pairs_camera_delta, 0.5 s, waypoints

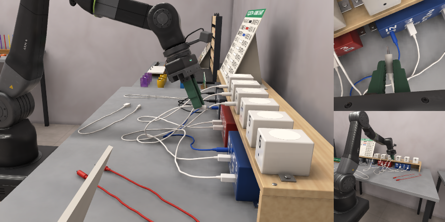R 79 -21 830, 38 92 10, -39 26 -88, 11. Base. Camera 362, 1 -96 -28

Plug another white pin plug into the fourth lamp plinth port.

position x=+53 y=+21 z=-34 rotation rx=+0.1 ry=-16.4 rz=-5.0 grip=-3 | base forward=+0 left=+0 turn_left=+0.0
